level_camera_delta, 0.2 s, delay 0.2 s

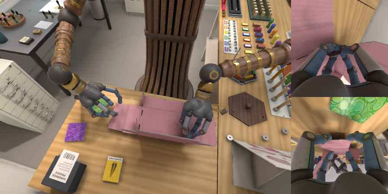R -203 662 350, 56 82 -12, 71 -40 58, 75, tips 0 -47 179, 47 0 179, 0 47 179, -48 0 179. L 159 667 205, -26 71 -65, 66 -36 -66, 1, tips 0 10 178, 10 1 177, 0 -11 177, -12 -1 177. Base. Camera 728, -5 85 53, 100 5 0

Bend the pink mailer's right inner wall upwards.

R506517488500497500501t500500500i500500500m500500500r500500500 L500501499500500501499t499468475i459498464m506537470r539511468 B500500500
